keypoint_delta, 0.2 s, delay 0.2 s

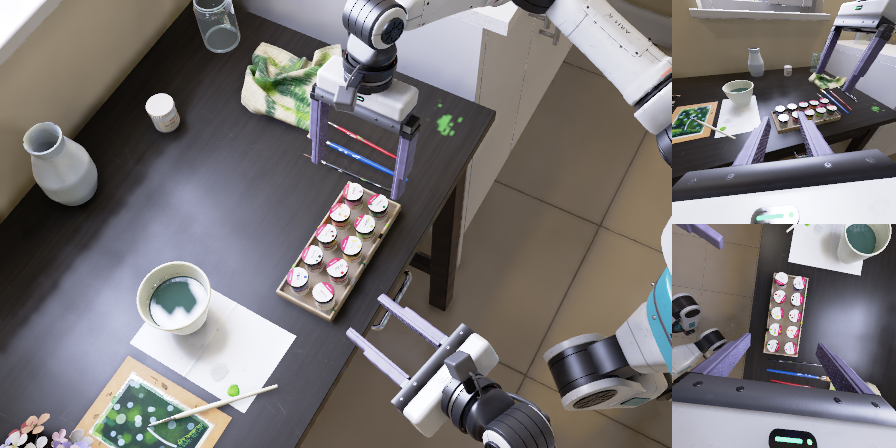R -49 1002 642, -14 96 -23, -86 0 51, 120. L -33 1011 412, -62 36 70, 70 -15 70, 50. Camera 1138, -7 87 48, 100 8 0

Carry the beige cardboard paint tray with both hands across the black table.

done
